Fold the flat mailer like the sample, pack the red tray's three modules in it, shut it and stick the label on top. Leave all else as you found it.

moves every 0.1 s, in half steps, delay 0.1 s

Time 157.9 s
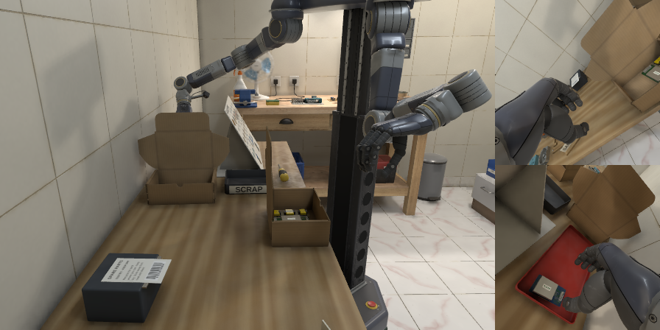C519 R436593620501600497516497401064t514507624i521586626m504586625r487587622l473589609e496513659 L569564427468594485595531494031t515476624i521430625m504430625r487430622l472427609e598557496

R502498501502500501500
hold
R502502499t501505500i500497500m500496500r500496500l500497500
R507526498i500496500m500495500l500496500
R512552495t500505500r500496500l500496500
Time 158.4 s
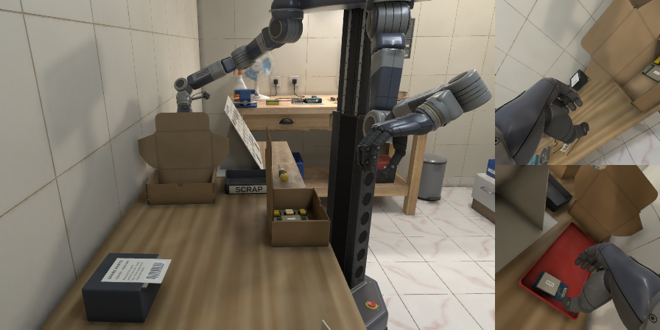C519 R435595622500600498515498401063t515508624i521586626m504586625r487587622l473588609e496513658 L569564427468594485595531494031t515476624i521430625m504430625r487430622l472427609e598557496

R514564493t500505500i500496500m500495500r500495500l500496500e493530478
R514564495t500504500i500495500r500495500l500496500
R509558498t500501500i500500499m501500500
R506552500t500505500i500497500m500498500
R504538499t500501500m500499500
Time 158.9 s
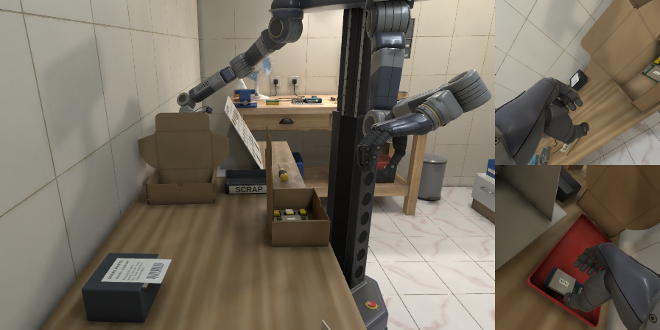C519 R438611621501600498515497401050t515514624i521579625m504579625r487579622l473581609e495522652 L569564427468594485595531494031t515476624i521430625m504430625r487430622l472427609e598557496

R502524499t500505500i500496500m500498500
R502514499t500499500i500499500
R503510497
Ri500501500
hold
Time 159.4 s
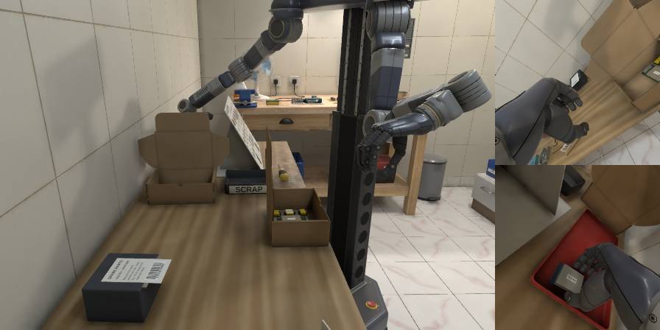C519 R438618620501600498515497401046t515517624i521577625m504578625r487579622l473581609e493526648 L569564427468594485595531494031t515476624i521430625m504430625r487430622l472427609e598557496

R502500501
Rt500508500i500491500m500492500r500491500l500493500
Rt500512500i500488500m500488500r500487500l500489500
Ri500489500m500489500l500489500
Rt500505499i500500499m500501499r500497499l500496500
R502502501t500512497i500498498m500501498
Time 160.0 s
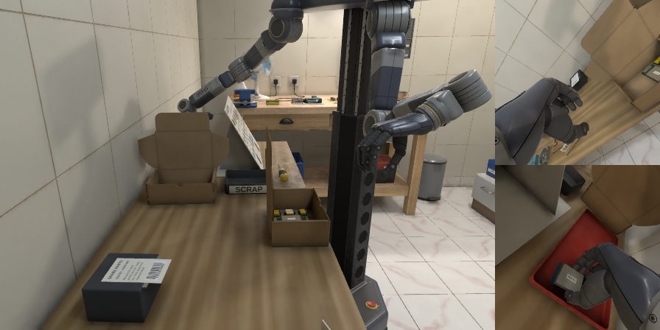C519 R438618620500600498515498401036t515519625i521570626m504570626r487567622l473570609e493526648 L569564427468594485595531494031t515476624i521430625m504430625r487430622l472427609e598557496

Rt501519495i499494498m500499498
Rt501516496m500496499
Rt501515497i499489498m500493499r500499500l500498500
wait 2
Rt501515497
hold
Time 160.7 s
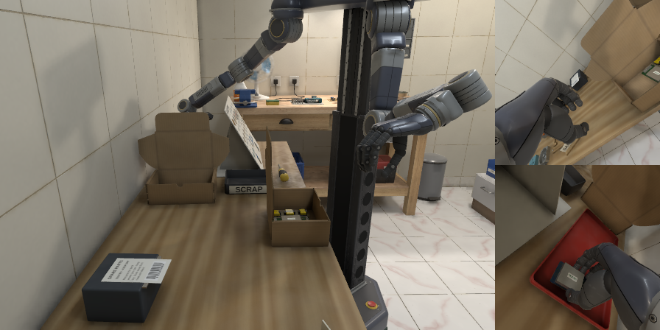C519 R438618620500600498515498401035t515522624i520572625m504572625r487567621l473569609e493526648 L569564427468594485595531494031t515476624i521430625m504430625r487430622l472427609e598557496

hold
R502476501
R500448500e508470533
R500418500e513452547
R503398497e516444550
R503398474500498500500
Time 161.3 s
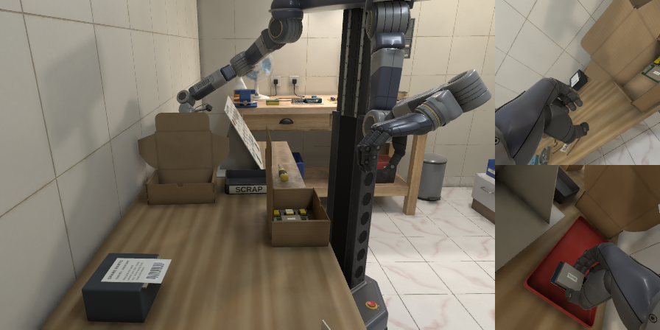C519 R438608620500600498515498401035t515522624i520572625m504572625r487567621l473569609e495520654 L569564427468594485595531494031t515476624i521430625m504430625r487430622l472427609e598557496

R502408447
R498416429
R497422423500498500500e481458503
R508422422502496501500e481454503
R522420425502496501500e486454505
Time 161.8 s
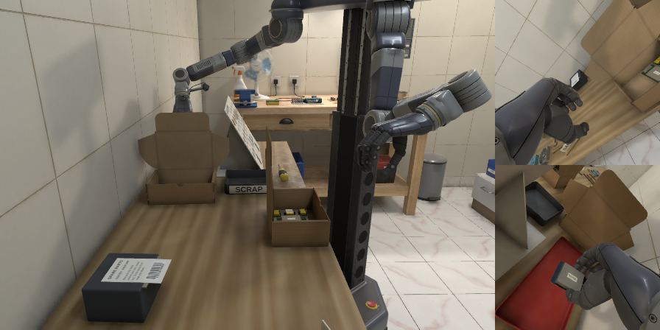C519 R437582604500600499517499402035t515522624i520572625m504572625r487567621l473569609e495507660 L569564427468594485595531494031t515476624i521430625m504430625r487430622l472427609e598557496

R535420431501496502500e496454509
R544420435501496502500e494452507
R553420441501494502500e498450508
R558422445501494502500e498448506
R565424449501494502500e501450504
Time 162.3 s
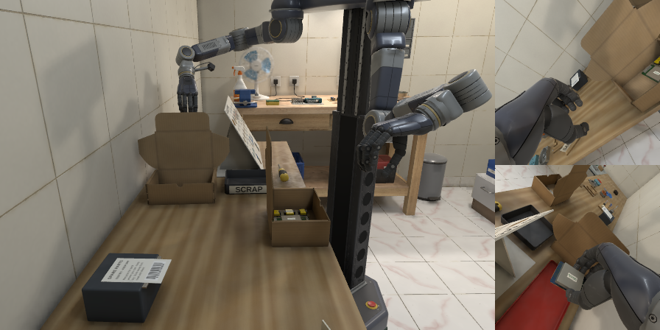C519 R448560586498600501522502402035t515522624i520572625m504572625r487567621l473569609e493494663 L569564427468594485595531494031t515476624i521430625m504430625r487430622l472427609e598557496

R569426450502494501500e501452502 Le498498499
R573434449502494501500e498452499
R578444446501494502500e490454489
R583460443501496502500e487460486
R589478438502496501500e476464479
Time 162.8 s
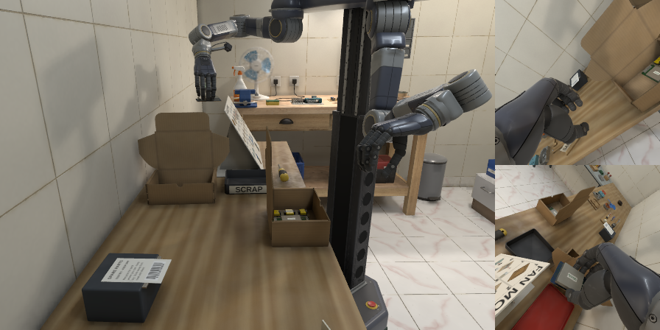C519 R467543571495600504527505404035t515522624i520572625m504572625r487567621l473569609e493480663 L569564427468594485595531494031t515476624i521430625m504430625r487430622l472427609e598557496

R589504437502496501500e462472463
R584526439502496501500e451478450
R579546442e444486444
R574558445
R572562446
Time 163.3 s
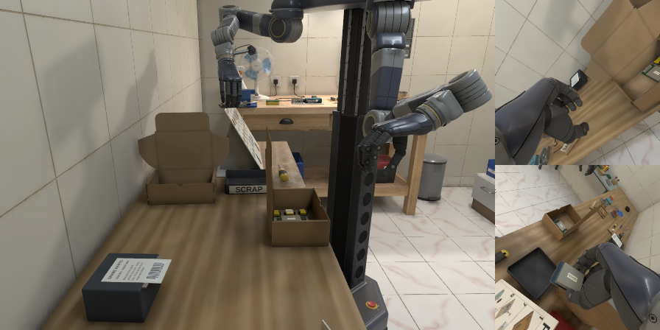C519 R490549555495600506530507405035t515522624i520572625m504572625r487567621l473569609e482472652 L569564427468594485595531494031t515476624i521430625m504430625r487430622l472427609e598557496

R573560443
R574552437498504499500t500516496i500490498
R576542431498506499500
R573530426496508499500
R570520421496510501500
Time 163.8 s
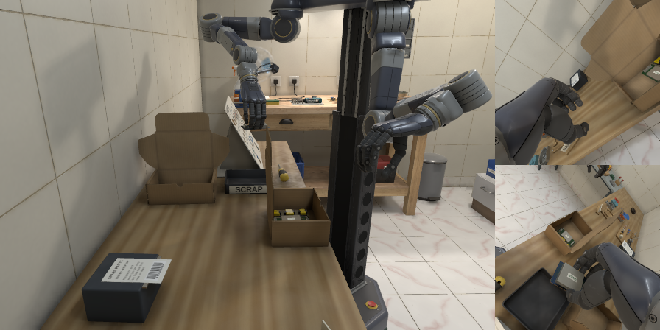C519 R510563537496600505528506404035t515522624i521572625m504572625r487567621l473569609e465483625 L569564427468594485595531494031t515476624i521430625m504430625r487430622l472427609e598557496

R569508419496510501500
R569498417496510499500
R566496414496510499500e515552378
R565496411496510499500e526538379
R557504408497510497500e533532389
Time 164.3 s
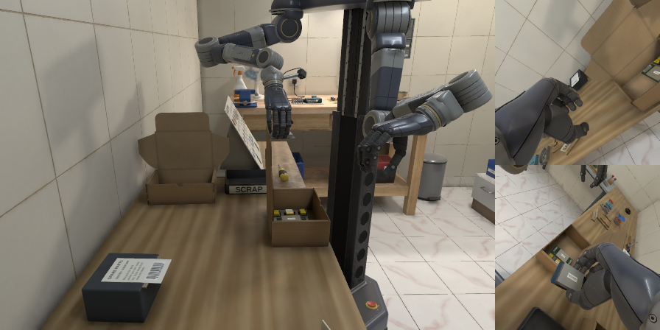C519 R526565516497600503520503402035t515522624i521572625m504572625r487567621l473569609e465506594 L570564427468594485595531494031t515476624i521430625m504430625r487430622l472427609e598557496

R550514405495510497500e540530403
R537526406494510498500e545530417
R526538408496510499500e548528428
R513552410496510499500e546528442
R502562414494508498500e543526453
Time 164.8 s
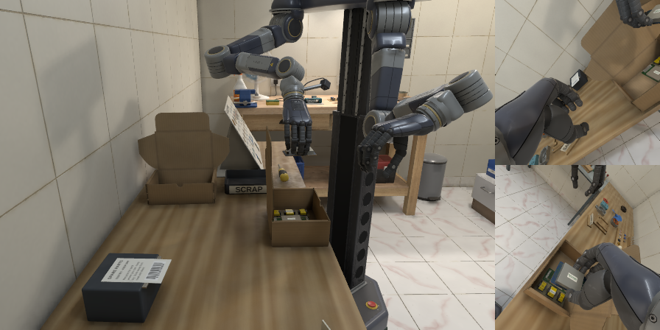C519 R538571490499600501510501401035t515522624i521572625m504572625r487567621l473569609e476514568 L570564427468594485595531494031t515476624i521430625m504430625r487430622l472427609e598557496

R493570417494506498500e544526460
R488572420496506499500e546522460
R485572424e550520459
R486566428e552516460
R489540456e533508476
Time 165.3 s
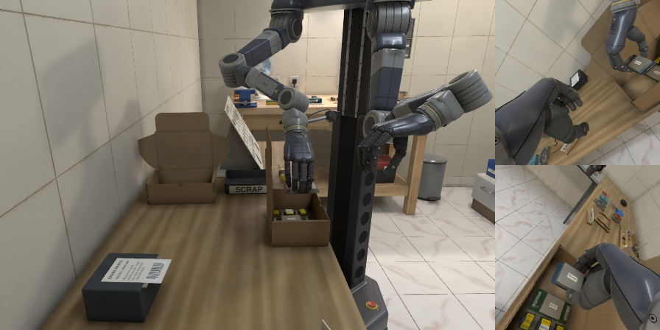C519 R537592465500600499504499400035t515522624i521572625m504572625r487567621l473569609e489520555 L570564427468594485595531494031t515476624i521430625m504430625r487430622l472427609e598557496

R493512486e510502492
R494498500496502499500e499500502
hold
hold
R501542502
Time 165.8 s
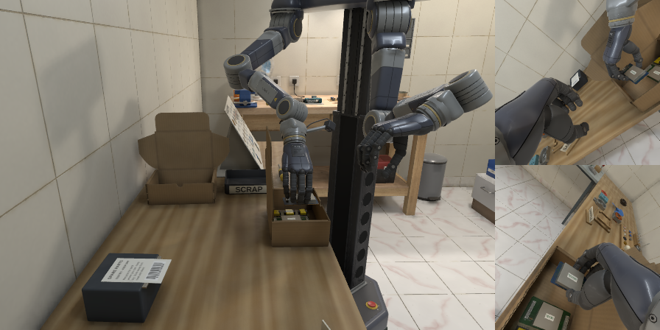C519 R536595461500600498503498400035t515522624i521572625m504572625r487567621l473569609e494521552 L570564427468594485595531494031t515476624i521430625m504430625r487430622l472427609e598557496

R502586501
R501596502499498502500
R499580504e539526492
R501558504
R499536502
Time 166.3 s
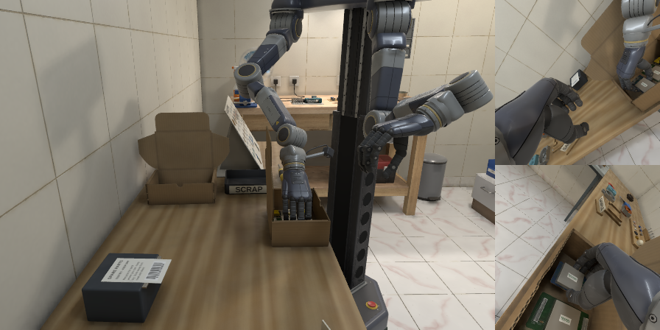C519 R536615461500600498504498400035t515522624i521572625m504572625r487567621l473569609e502528551 L570564427468594485595531494031t515476624i521430625m504430625r487430622l472427609e598557496

R499516502t502515497
hold
hold
Rt501508499i500495499m500497499
R501492504t499500500i500499500m500500501
R501464504t500499500i500502500m500502500r500502500l500502500
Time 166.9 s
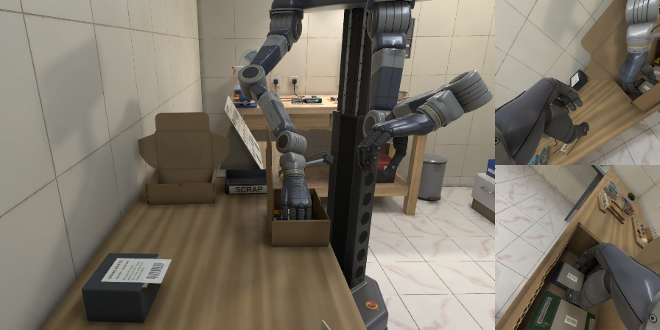C519 R536618461500600498504498400035t515522624i521572625m504572625r487567621l473569609e505530550 L570564427468594485595531494031t515476624i521430625m504430625r487430622l472427609e598557496

R499432502t500498500i500503500m500503500r500503500l500503500
R499408502t500497500i500504500m500504500r500505500l500505500e456464503
R501396504t500497500i500504500m500504500r500504500l500504500e455456499
R508394508502504501500t500497500i500502500m500502500r500507500l500509500e463458499
R517396513502508499500i500501500r500506500l500507500e472462497
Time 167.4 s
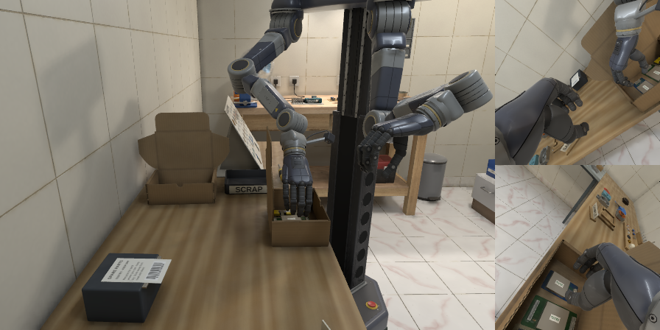C519 R536600461500600497504497400044t515518624i521576625m504577626r487572621l473573609e495523552 L570564427468594485595531494031t515476624i521430625m504430625r487430622l472427609e598557496

R524396519502512499500e479462494
R527398522502514501500e486462490
R529398522502514501500e491462485
R527398522502514501500e497460481
R528398520502514499500e502456478
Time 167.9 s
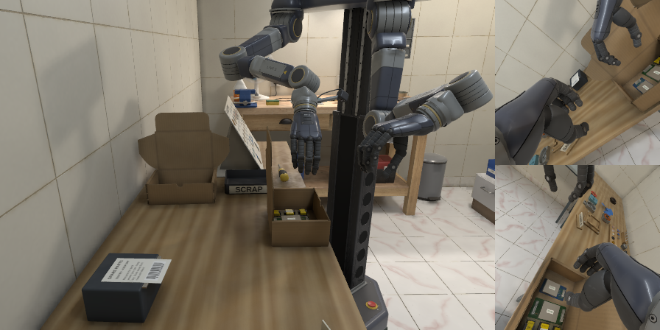C519 R541575465500600498494498400046t515516624i521577625m504578626r487578621l473580610e490513550 L570564427468594485595531494031t515476624i521430625m504430625r487430622l472427609e598557496

R528406520502512499500e506456477
R519442515502508501500
R506480508
R501496502
hold
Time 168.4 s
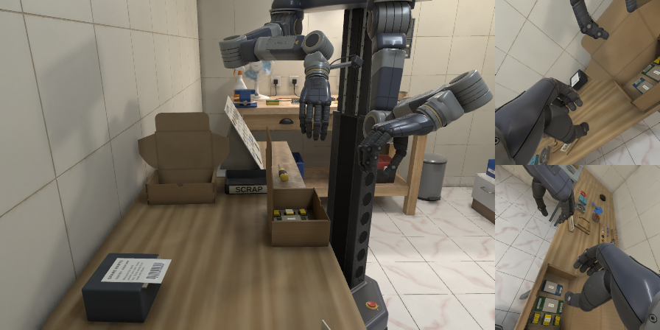C519 R547554469500600500483500401046t515516624i521577625m504578626r487578621l473580610e490505546 L570564427468594485595531494031t515476624i521430625m504430625r487430622l472427609e598557496

hold
B499504497
B497510493
B495517487
B493523482
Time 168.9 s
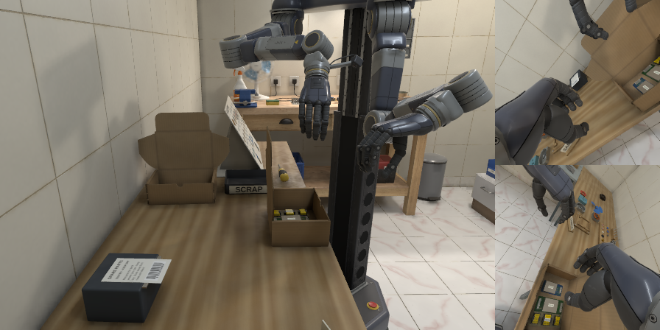C519 R547554468500600500483500402046t515516624i521577625m504578626r487578621l473580610e492505546 L569564426468594485595531493031t515476624i521430625m504430625r487430622l472427609e599557495

B491529477
B489535472
B488541468
B487546464
B486550460
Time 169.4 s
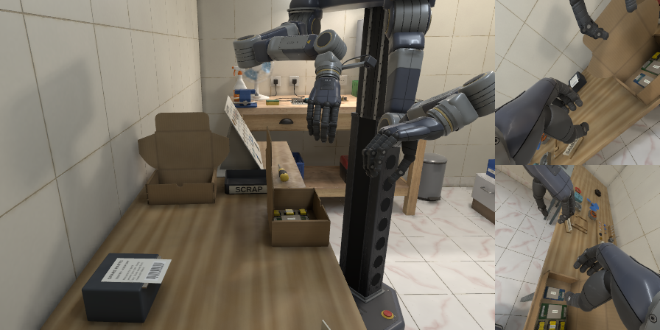C519 R552554462500600500474500404046t515516624i521577625m504578626r487578621l473580610e504505544 L570564418467594488594531484031t515476624i521430625m504430625r487430622l472427609e606557483

B485554457
B485557455
B484559454
B484561452
B483562451
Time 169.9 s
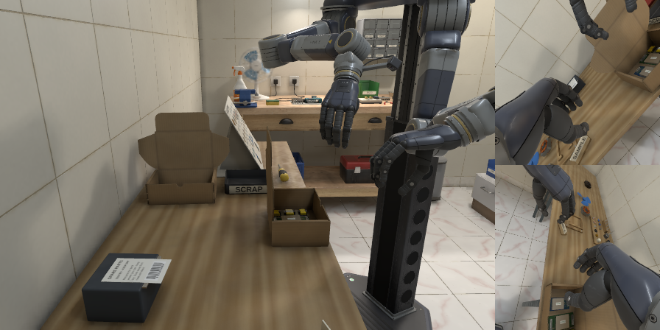C519 R558554451500600500460500408046t515516624i521577625m504578626r487578621l473580610e524505538 L569564405465594493590531471031t515476624i521430625m504430625r487430622l472427609e615557462

R501500502 B483562451
B483562452
B484560453
B484558454
B485555456
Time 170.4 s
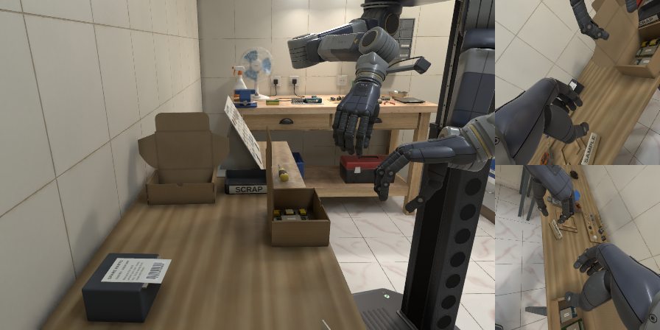C519 R563554434500600500442500418046t515516624i521577625m504578626r487578621l473580610e546505528 L565564386465594500583531453031t515476624i521430625m504430625r487430622l472427609e621557436

B486552459
B487547463
B488542467
B489537470
B490532475
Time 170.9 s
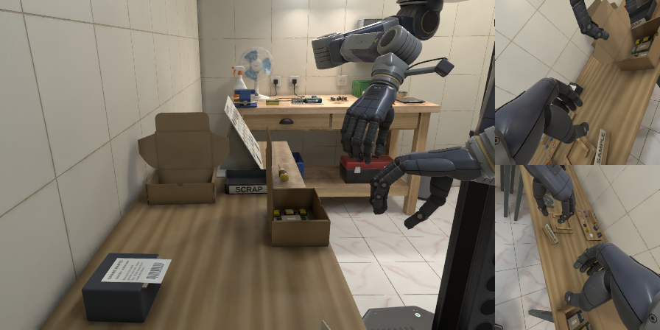C519 R565554421500600500431500428046t515516624i521577625m504578626r487578621l473580610e562505517 L560564374465594506575531442031t515476624i521430625m504430625r487430622l472427609e622557415

B492525480
B495519485
B497512490
B498505495
hold
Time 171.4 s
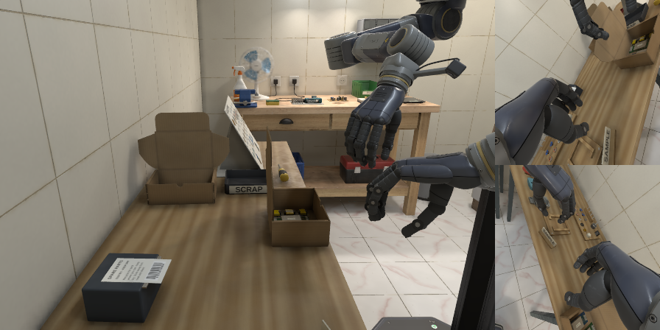C519 R565554415500600500426500433046t515516624i521577625m504578626r487578621l473580610e569505511 L557564368466594508570531436031t515476624i521430625m504430625r487430622l472427609e622557405

hold
hold
hold
hold
hold
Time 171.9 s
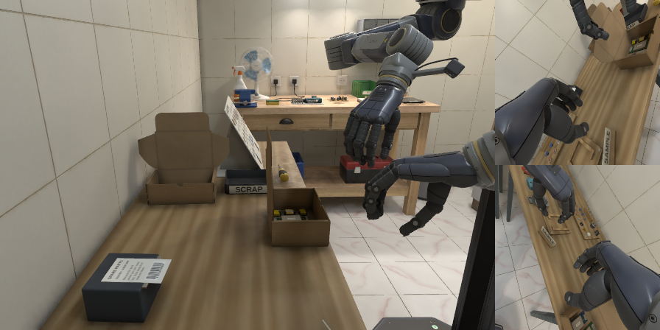C519 R565554416500600500426500433046t515516624i521577625m504578626r487578621l473580610e569505511 L556564369466594508570531436031t515476624i521430625m504430625r487430622l472427609e622557405

hold
hold
hold
hold
R502504501 L502504501
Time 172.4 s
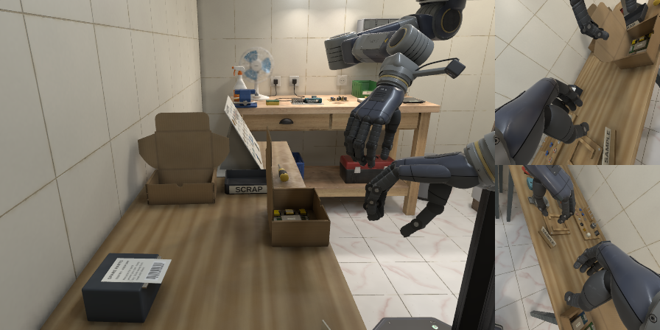C519 R565554416500600500426500433046t515516624i521577625m504578626r487578621l473580610e569505511 L556564369466594508570531436031t515476624i521430625m504430625r487430622l472427609e622557405

R502516501e501516498 L502514501e499516498
R503528503e500532500 L503528503e499532498
R501540502e500542500 L501540502e498542499
R501548502e502546501 L501548502e499542502
R501550502e502546501 L501548502e501542502
